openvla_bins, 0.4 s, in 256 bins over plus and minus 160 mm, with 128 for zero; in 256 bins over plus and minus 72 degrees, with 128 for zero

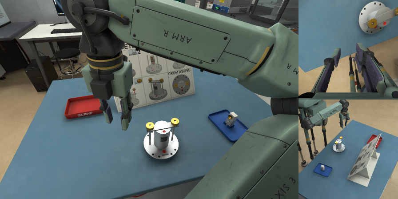R -81 47 375, 0 77 64, 98 14 -16, 36. Base. Head -9 40. Camera 490, 0 -77 -64

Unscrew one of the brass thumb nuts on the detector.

166 116 145 128 189 180 76 128 128 128 128 128
